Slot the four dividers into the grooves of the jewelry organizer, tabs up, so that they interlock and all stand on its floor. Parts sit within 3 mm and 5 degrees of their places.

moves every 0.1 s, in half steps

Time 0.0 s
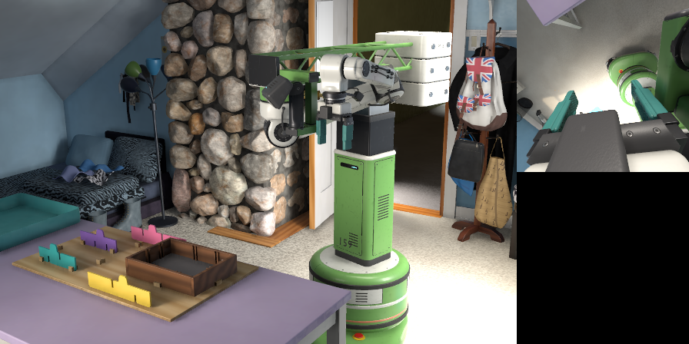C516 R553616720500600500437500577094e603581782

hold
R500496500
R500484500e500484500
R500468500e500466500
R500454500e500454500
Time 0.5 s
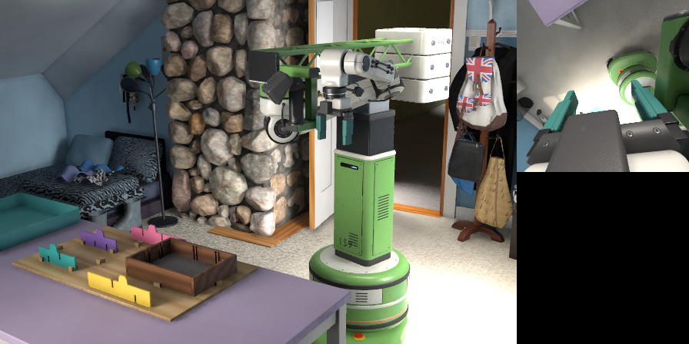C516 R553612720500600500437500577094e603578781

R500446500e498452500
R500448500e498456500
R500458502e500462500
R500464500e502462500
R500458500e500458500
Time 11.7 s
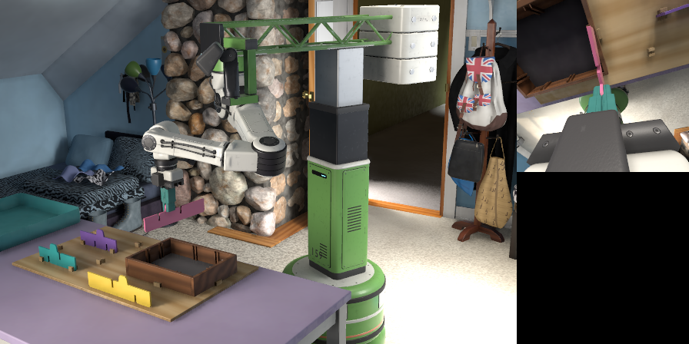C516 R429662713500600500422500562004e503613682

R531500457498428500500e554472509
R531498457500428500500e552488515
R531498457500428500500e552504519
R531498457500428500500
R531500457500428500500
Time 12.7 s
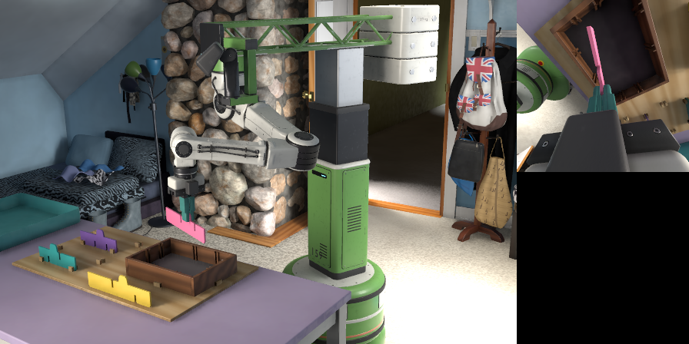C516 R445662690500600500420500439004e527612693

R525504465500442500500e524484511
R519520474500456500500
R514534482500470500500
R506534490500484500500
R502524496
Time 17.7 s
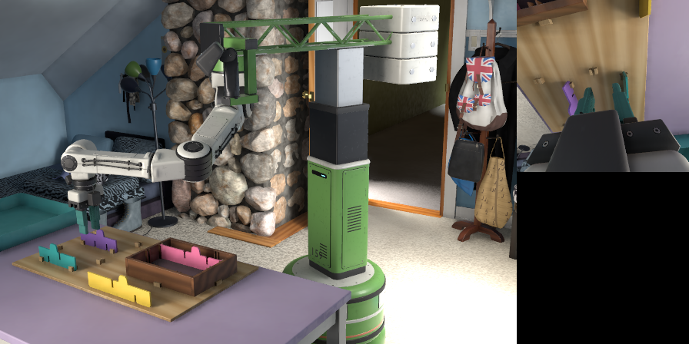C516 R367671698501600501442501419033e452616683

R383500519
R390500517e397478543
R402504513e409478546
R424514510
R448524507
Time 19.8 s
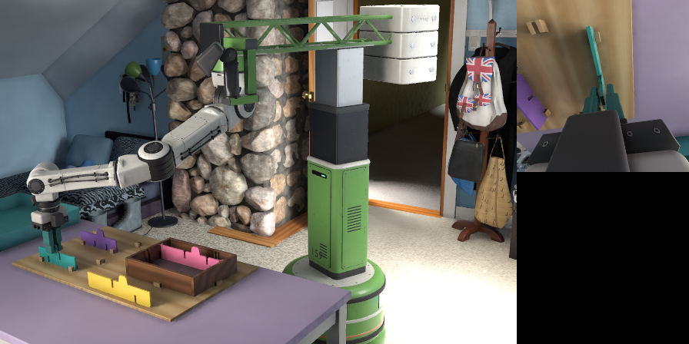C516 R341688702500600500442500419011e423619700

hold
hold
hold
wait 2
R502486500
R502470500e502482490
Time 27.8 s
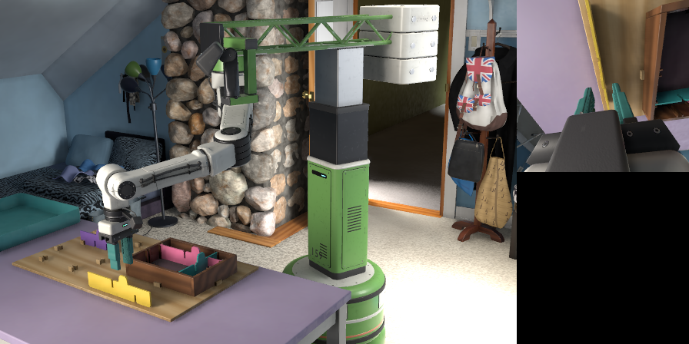C516 R405676642500600501558499582033e479605677

R500510498
hold
hold
hold
R502512502
R502526502
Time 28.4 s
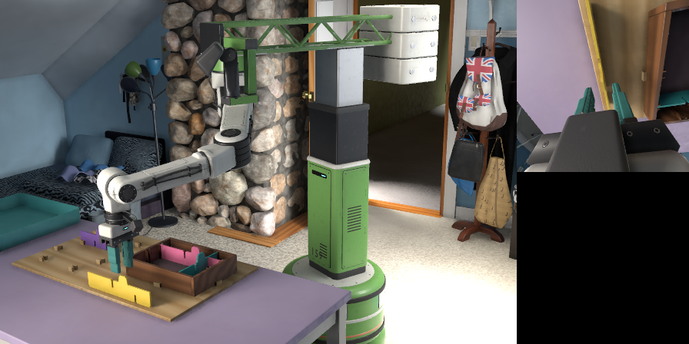C516 R405678642500600500558500582033e479606677

R502542502500502500500
R500548500500502500482
R500540500
R500526502
R500512500
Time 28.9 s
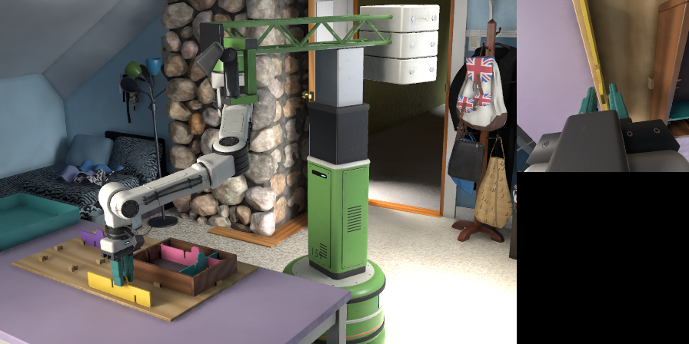C516 R405688642500600500558500581019e478612678

hold
hold
R500498500500500500485
hold
hold
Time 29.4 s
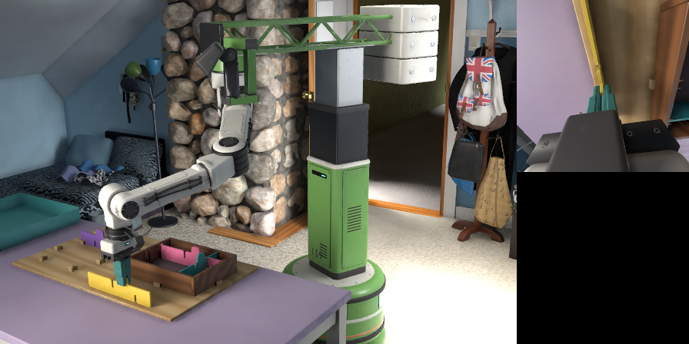C516 R405688642500600500558500581005e477612678

hold
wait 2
R500488500
R500472502e506478494
R500448500
R500428500
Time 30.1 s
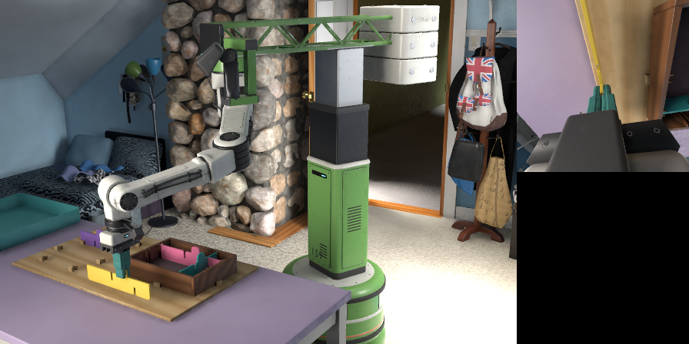C516 R405683642500600500558500581004e478608677

R504410502
R510404510
R531422525e548478499
R553450545500500500500
R572476560
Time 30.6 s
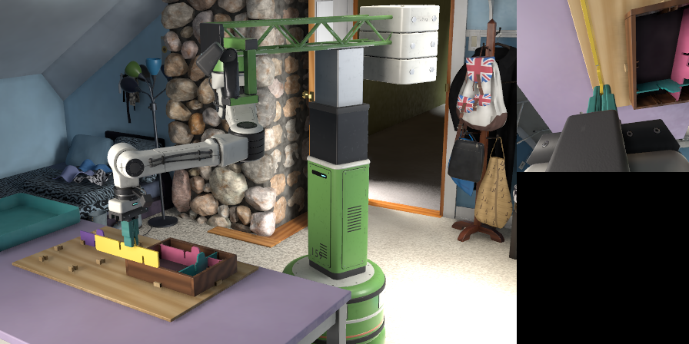C516 R413662649500600499558501581004e489601677

R580490568
R584500570
R584502572e595504528
R582504570e591502532
R576506566e581506534
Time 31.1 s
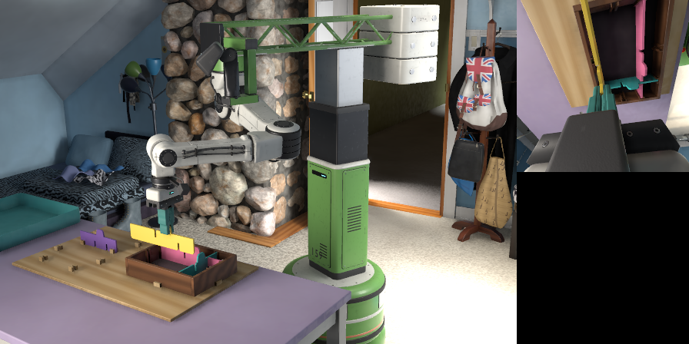C516 R435662667500600499558501581004e513602683

R559522552e557516529
R539534535e537520523
R520536517
R508524506
R502514502
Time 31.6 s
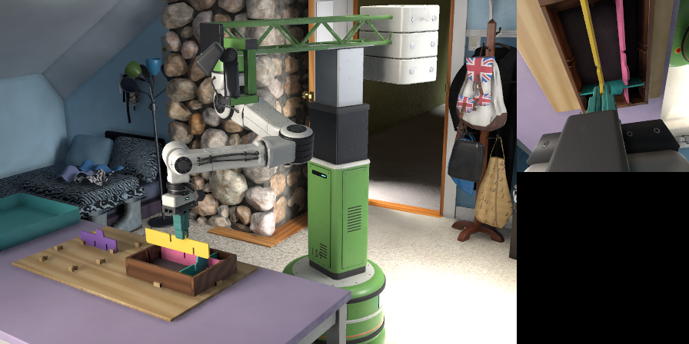C516 R442669673500600500558500581004e523606689

R500504500
hold
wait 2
R500510502
R500520502
R500528500
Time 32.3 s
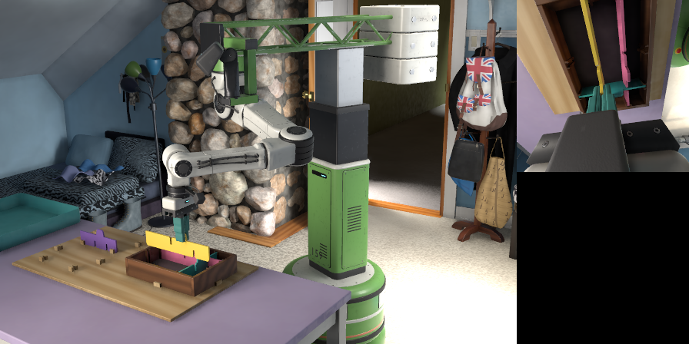C516 R442671674500600500558500581004e523608689

R500528500
R500526502
R500522502
R500528500
R500536500
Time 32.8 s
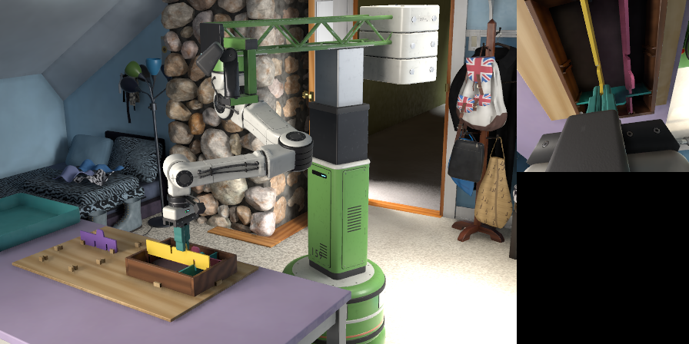C516 R442678674500600500558500581004e522612690

R500538500
R500532500
R500524500
R500516500
hold
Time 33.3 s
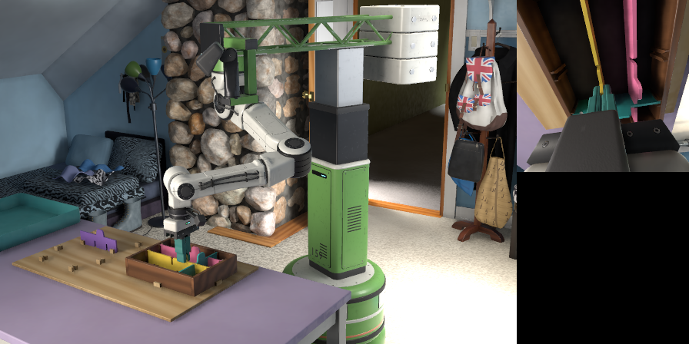C516 R442686673500600500558500581004e522617691

R500504500
hold
hold
R500504500500500500511
hold
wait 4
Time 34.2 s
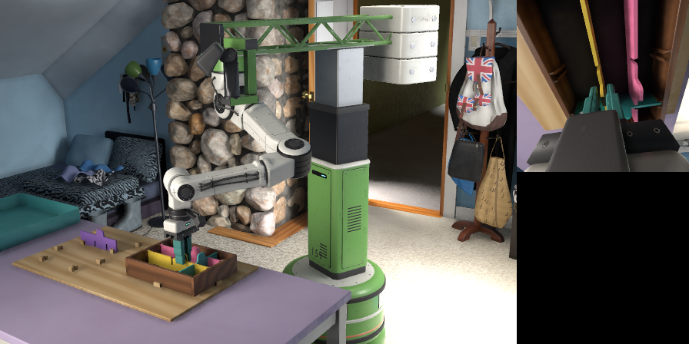C516 R442687673500600500558500581015e522617691

hold
hold
R500486502500500500518
R500470502e502478494
R500444502
R494428504
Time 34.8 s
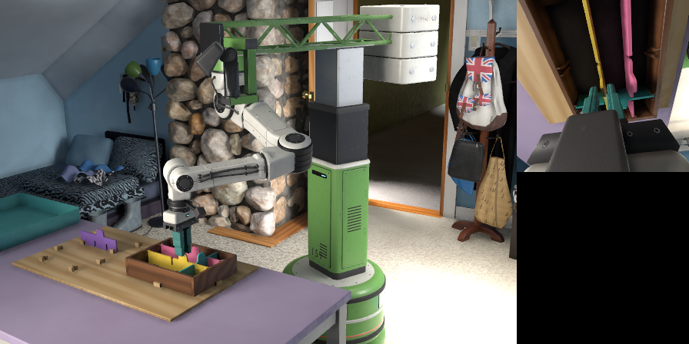C516 R441678674500600500558500581021e522613690

R475434521
R453452539
R426476558
R410492574e413506466
R400502581e397508465
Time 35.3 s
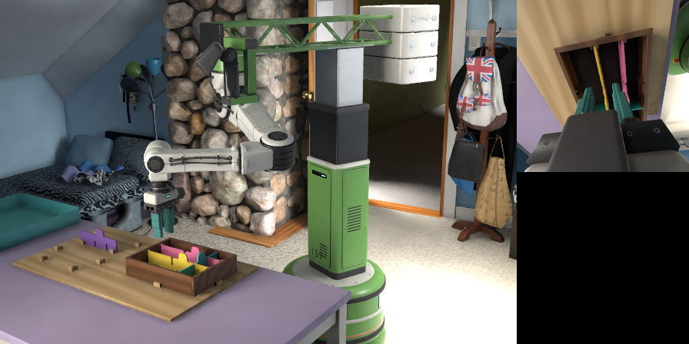C516 R424670687500600500558500581033e510610684

R400502581
R400502581
R402500581
R400502581
R400502581e374508505
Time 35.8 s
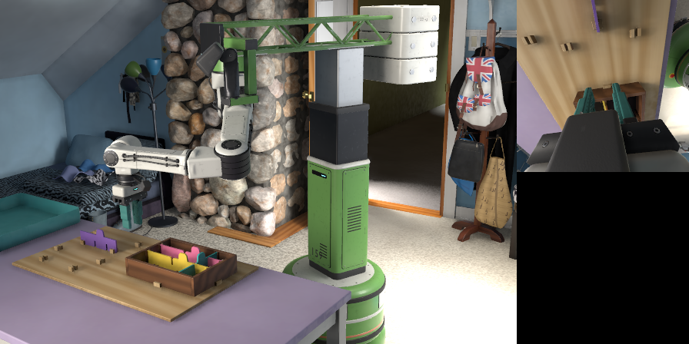C516 R398671708500600500558500581033e479614679

R400502581
R402500581
R408500578
R416504568
R433514552e421502530
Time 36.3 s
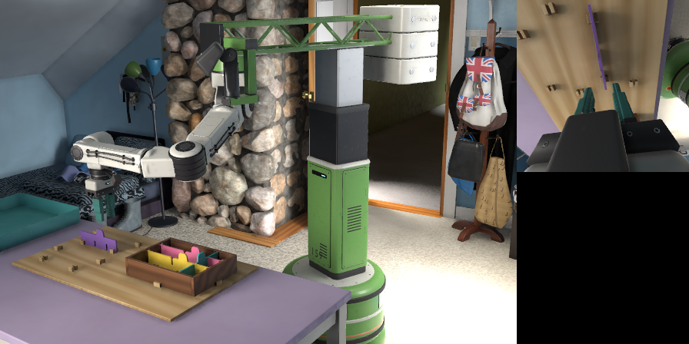C516 R374672727500600500558500581033e447616685

R453524539
R473524521
R490520510
R498512502
hold
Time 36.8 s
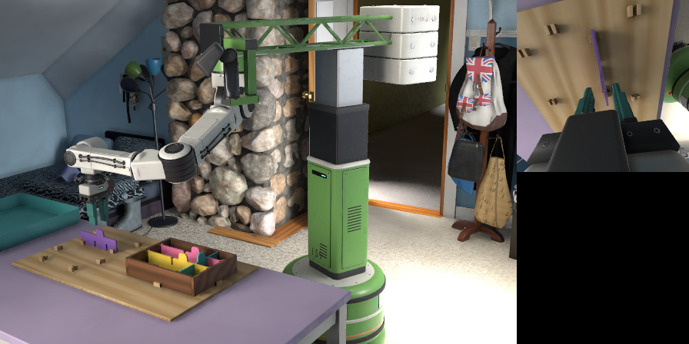C516 R369677731500600500558500581033e440618689

hold
hold
R500512500
R502526500
R502542500
R502548500500500500482
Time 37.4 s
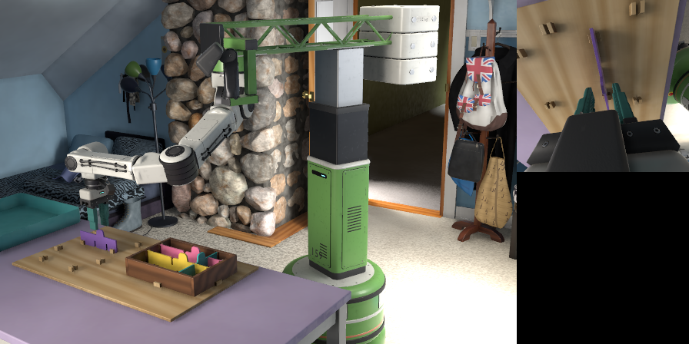C516 R369682731500600500558500581033e440620690

R500540500
R500526500
R500514500
hold
R500498500
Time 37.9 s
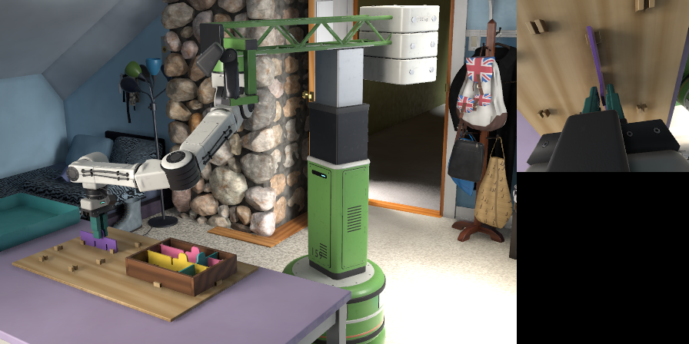C516 R369688731500600500558500581015e441624691

R500498500500500500485
hold
hold
hold
hold
hold
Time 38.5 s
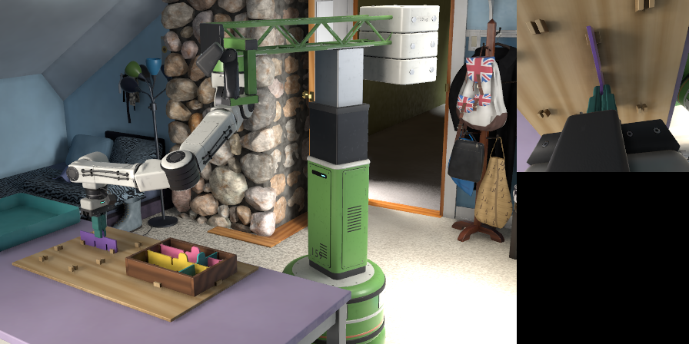C516 R369688731500600500558500581004e441624691

R502486500
R502470500
R500446500e494468490
R500426500e492458488
R502408498500498500500e494452486
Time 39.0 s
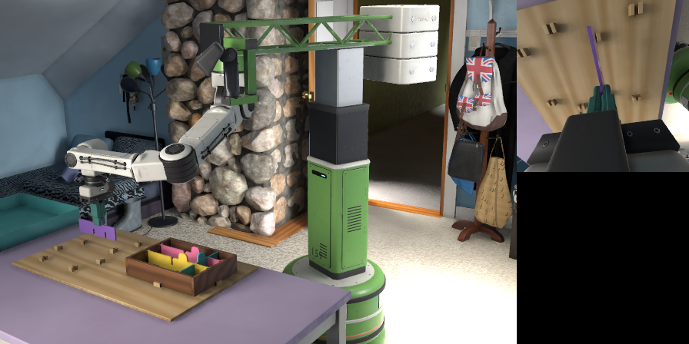C516 R369675731500600500558500581004e440618689

R512406494500492500500e502456484
R531426479500478500500e527468477
R553454463500464498500
R573478448500452498500
R586492440500444500500
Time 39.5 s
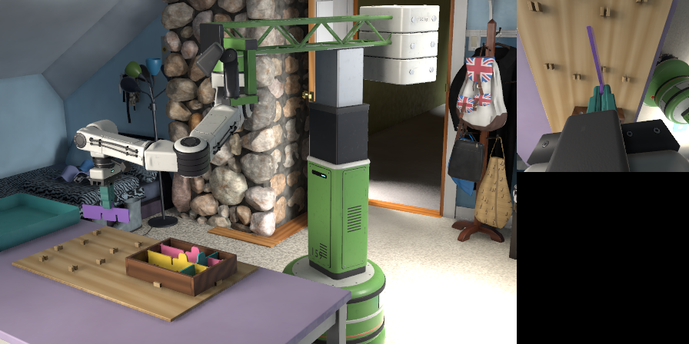C516 R382662723500600500532500595004e450612683

R592500436500440500500e613510475
R592500436500438498500e613482475
R592500436500438498500e615478481
R594500436500438498500e616494493
R592500438500438500500e618508505
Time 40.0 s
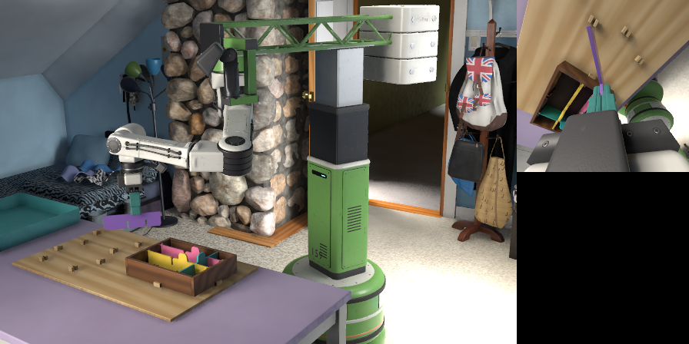C516 R406662706500600500476500597004e480611678

R592498438500440500500e616508513
R592498436500440500500e612508521
R592500436500440498500e605508527
R586500440500442498500e597506531
R577504448500448500500e583506532
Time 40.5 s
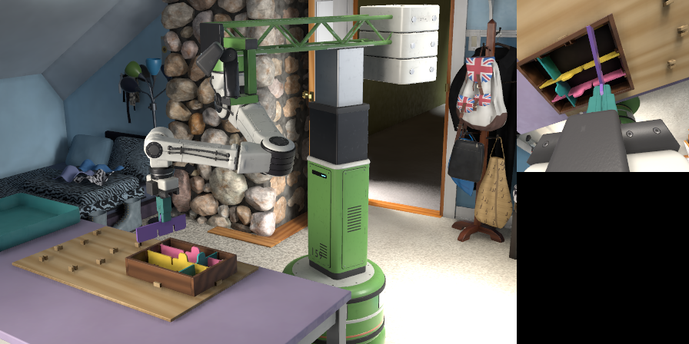C516 R430662690500600500429500571004e509614684

R559518460500460500500e563512530
R539534473500474500500
R518534486500488498500
R508524496500496500500
R502512498
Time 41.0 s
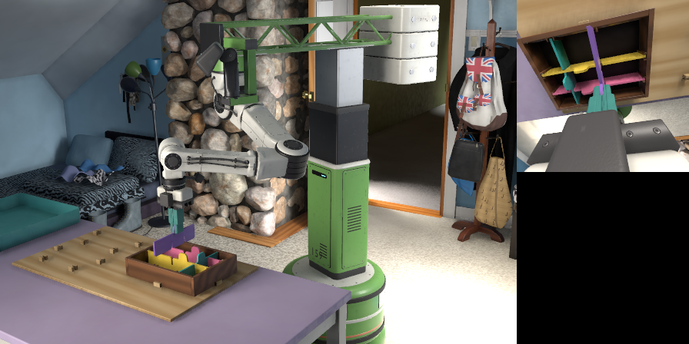C516 R437669685500600500419500558004e519618690

R500504500
hold
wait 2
R500510500
R500520500
R500526498
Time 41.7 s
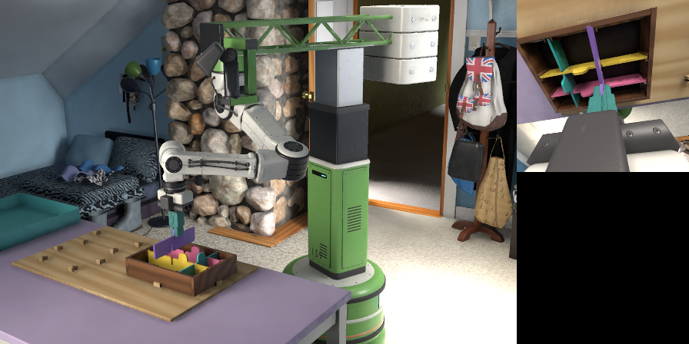C516 R437671685500600500419500558004e519619691

R500526498
R500526500
R500524502
R500528500
R500536500
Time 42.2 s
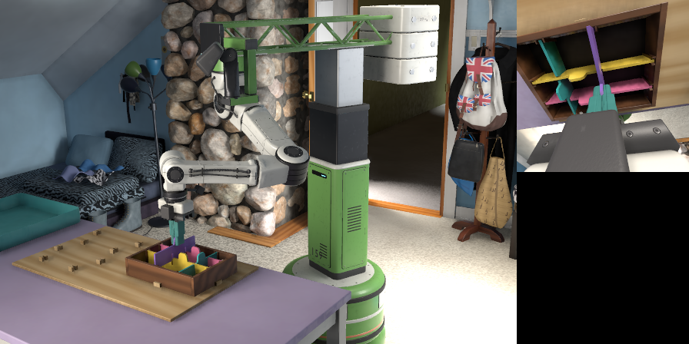C516 R437678685500600500419500558004e519623692

R500538500
R500532500e498510504
R500524500e498504502
R500516500
R500508500
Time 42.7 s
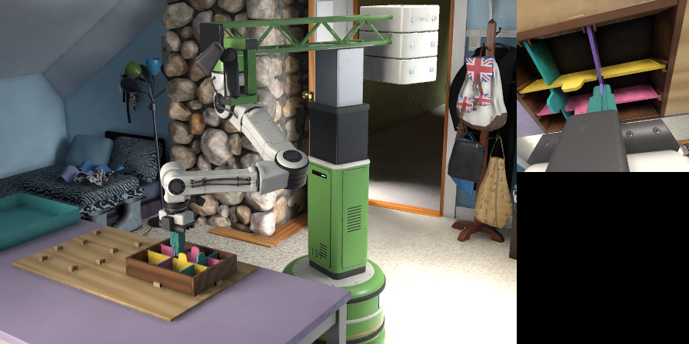C516 R437686685500600500419500558004e519626694

hold
hold
R500502500500500500511
hold
hold
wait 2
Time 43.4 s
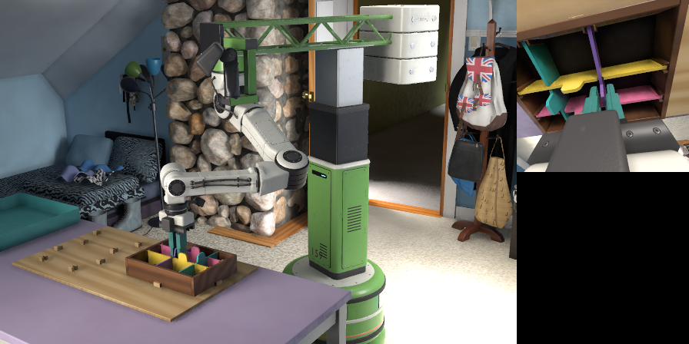C516 R437687685500600500419500558015e519626694

hold
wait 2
R500488500500500500535
R500472500
R500446500
R500424500
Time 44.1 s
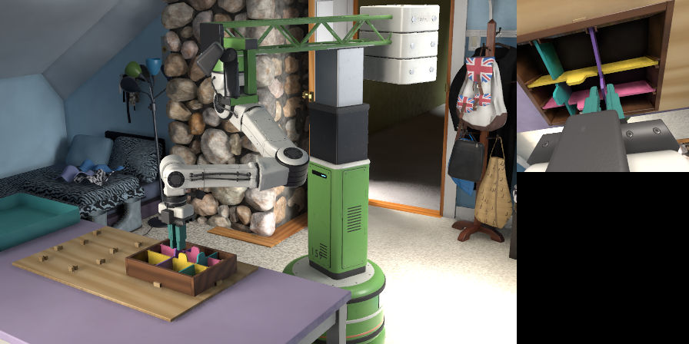C516 R437679685500600500419500558016e519624693

R500410502
R500406502e495450478
R500416500e497442478
R500432498e499428478
R500454500e500446486
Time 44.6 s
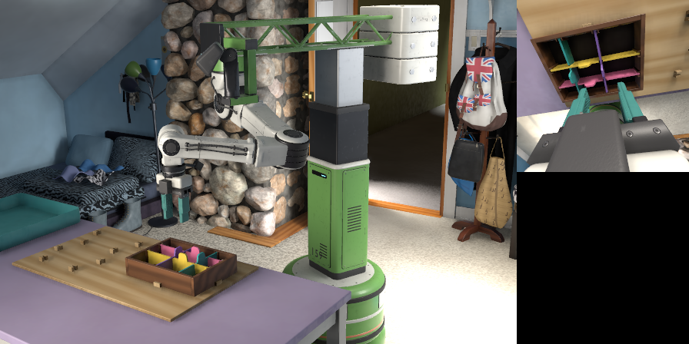C516 R437658685500600500419500558050e519610687

R500472502e496468492
R500488502e498490498
hold
hold
hold
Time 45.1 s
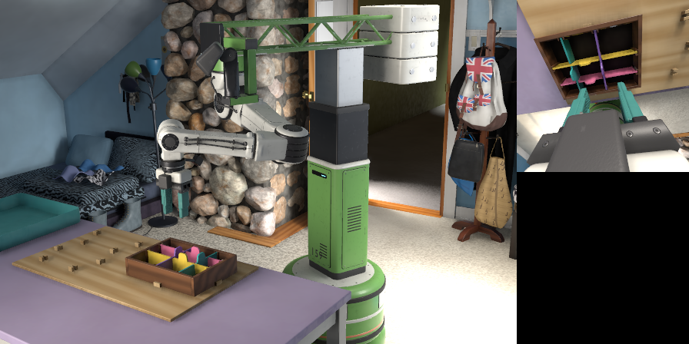C516 R437655685500600500419500558050e519606687

hold
hold
hold
hold
hold
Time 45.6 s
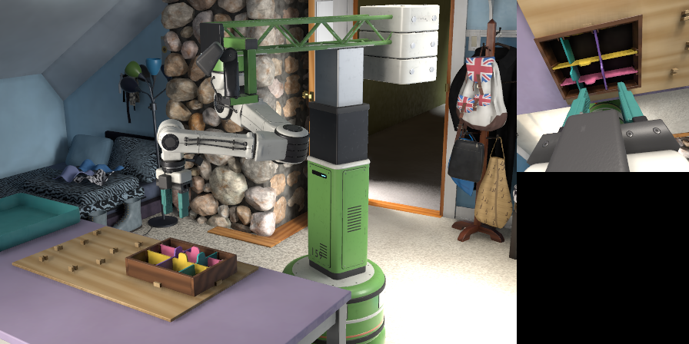C516 R437655685500600500419500558050e519606687

done
